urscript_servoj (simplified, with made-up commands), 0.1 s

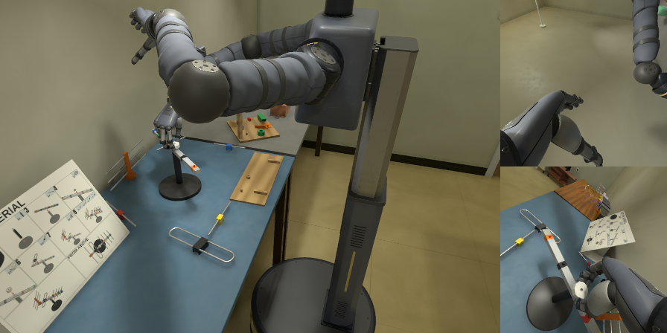R joints 73 15 -91 75 92 -48 -29, 539 73 188, 1 -2 -100, 11 99 -2, 23, tips 13 26 125, 25 65 126, 6 64 125, -10 40 62, -21 39 56. L joints 117 70 -101 127 56 -26 11, 548 164 545, 79 -10 -61, -26 84 -48, 96, tips 15 12 123, 21 -106 124, 4 -106 125, -13 -107 122, -28 -104 102. Torso joints 831. Camera -51 993 792, 27 -79 -55, -95 -32 0
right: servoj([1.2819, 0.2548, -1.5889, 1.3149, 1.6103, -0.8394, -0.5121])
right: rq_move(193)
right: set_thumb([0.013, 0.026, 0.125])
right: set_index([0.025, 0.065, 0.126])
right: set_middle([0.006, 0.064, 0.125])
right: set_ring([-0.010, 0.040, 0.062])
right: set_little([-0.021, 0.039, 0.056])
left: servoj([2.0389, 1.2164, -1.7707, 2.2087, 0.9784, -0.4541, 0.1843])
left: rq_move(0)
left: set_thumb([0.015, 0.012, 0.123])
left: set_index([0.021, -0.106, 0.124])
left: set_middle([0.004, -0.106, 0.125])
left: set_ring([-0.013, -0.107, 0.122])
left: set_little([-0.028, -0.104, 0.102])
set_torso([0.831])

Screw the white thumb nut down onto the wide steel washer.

right: servoj([1.2736, 0.2973, -1.6045, 1.4617, 1.2530, -0.7860, 0.0715])
right: rq_move(231)
right: set_thumb([0.018, 0.047, 0.119])
right: set_index([0.022, 0.051, 0.122])
right: set_middle([0.006, 0.056, 0.121])
right: set_ring([-0.010, 0.040, 0.059])
right: set_little([-0.020, 0.039, 0.055])
left: servoj([2.0424, 1.2134, -1.7702, 2.2070, 0.9827, -0.4571, 0.1832])
set_torso([0.830])
